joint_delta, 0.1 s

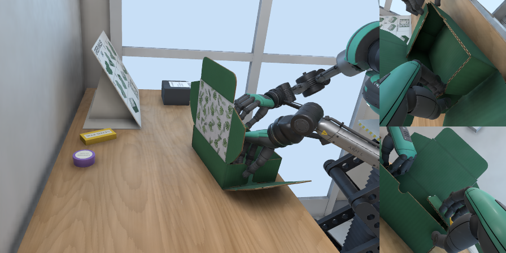R joints 34 46 -53 123 -4 -29 45, 506 -7 77, 60 35 -72, 52 52 68, 36, tips 15 24 123, 21 77 125, 4 74 125, -12 73 122, -28 74 109. L joints 33 52 -24 110 68 -65 -46, 526 217 43, 34 12 -93, -35 94 -1, 0, tips 15 -38 124, 22 -50 125, 6 -50 125, -12 -50 121, -27 -49 109. Torso joints 243. Base. Camera 687 891 454, -2 -91 -41, -100 -2 8

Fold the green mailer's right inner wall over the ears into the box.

R524510482482523534484495t501503499i500498500m500498500r500497500l500498500 L497499498495501502498500t504471486i497516492m499509496r500502499l500501500 B500500500
